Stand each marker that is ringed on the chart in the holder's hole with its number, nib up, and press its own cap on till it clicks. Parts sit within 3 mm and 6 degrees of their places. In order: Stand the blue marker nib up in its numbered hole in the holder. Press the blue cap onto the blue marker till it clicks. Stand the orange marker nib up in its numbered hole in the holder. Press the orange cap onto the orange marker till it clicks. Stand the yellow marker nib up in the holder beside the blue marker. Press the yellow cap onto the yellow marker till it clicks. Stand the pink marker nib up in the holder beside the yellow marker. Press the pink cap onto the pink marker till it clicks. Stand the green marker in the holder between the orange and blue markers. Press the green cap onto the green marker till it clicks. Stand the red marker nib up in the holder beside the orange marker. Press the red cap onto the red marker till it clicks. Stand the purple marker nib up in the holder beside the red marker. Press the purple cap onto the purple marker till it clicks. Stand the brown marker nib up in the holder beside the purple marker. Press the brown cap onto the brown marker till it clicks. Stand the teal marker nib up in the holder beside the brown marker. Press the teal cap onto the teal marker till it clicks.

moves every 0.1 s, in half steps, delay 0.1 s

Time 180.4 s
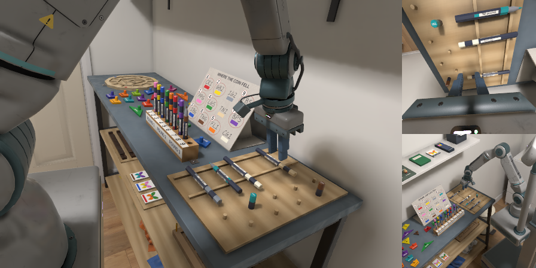C526 R556579385517598510456499590026e502468329

R594514461489492523500
R577526465490492519500
R553536475492494513500
R527534486
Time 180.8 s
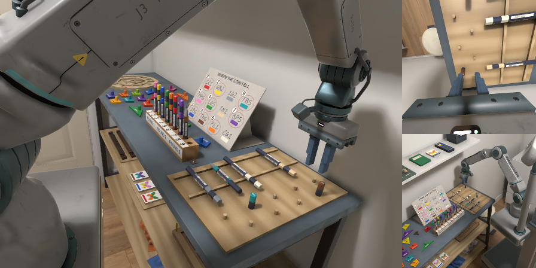C526 R574584378501600503451498587026e516482327

R511524496498500501500
R502512499
R501506502
R500502500500500500500
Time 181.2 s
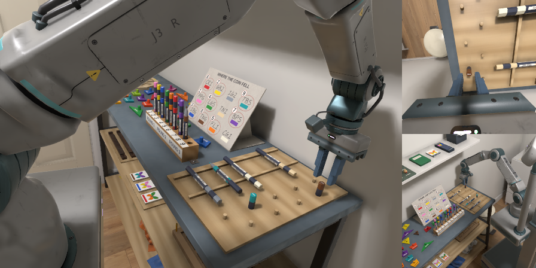C526 R577588377499600501450499587026e518485328

hold
hold
R500512500
R497524499
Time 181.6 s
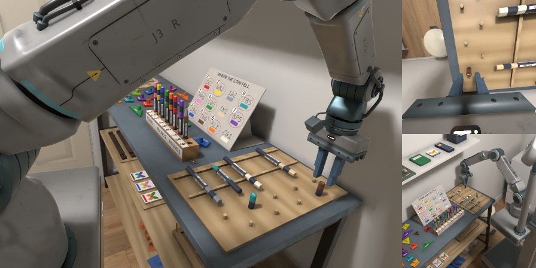C526 R577589377499600501450498587026e519485328

R498526501
R500522500
R500518500
R500512500
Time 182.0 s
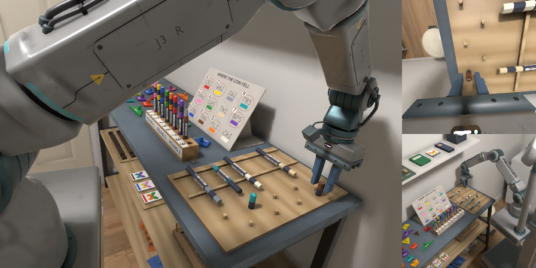C526 R577594377499600501450498587026e520488329

hold
hold
R500500500500500500474
hold
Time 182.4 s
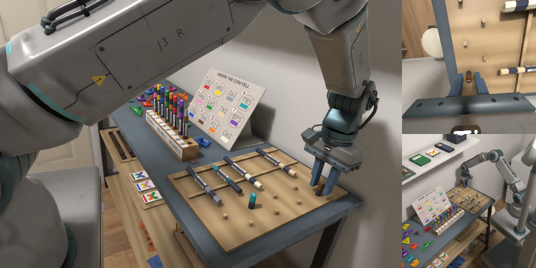C526 R577595377499600501450498587017e520488329

hold
hold
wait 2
R499476498
R494454502
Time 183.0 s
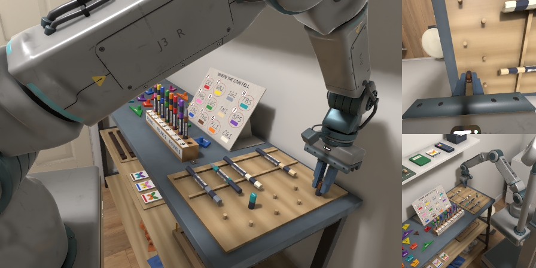C526 R577593377499600501450499587013e520487328

R469440515
R439442532
R420448545
R413458549
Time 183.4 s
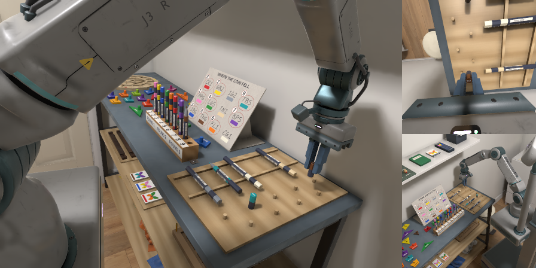C526 R566581383500600501450499587013e511477330

R411462548
R411462548
R410460546e455464510
R410460546
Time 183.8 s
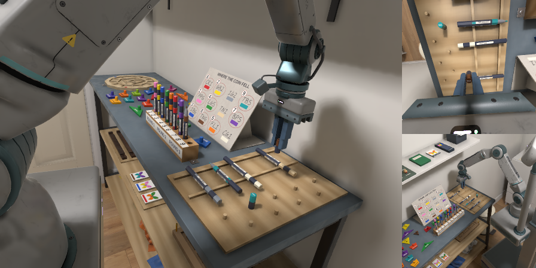C526 R546573393500600501450499587013e500468333

R412462546
R411462548
R412460550
R411460548
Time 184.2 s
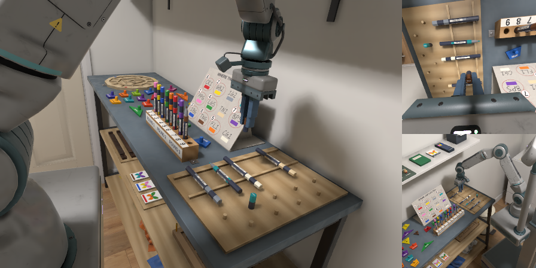C526 R527564403500600501450499587013e490461336

R411462548
R411462548
R411462548
R413468548
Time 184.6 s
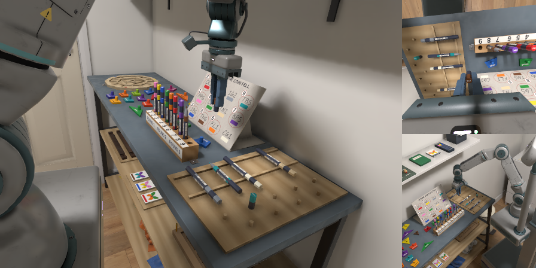C526 R507556414499600501450499587013e480458339

R423486542
R438504535
R457514523
R476514515
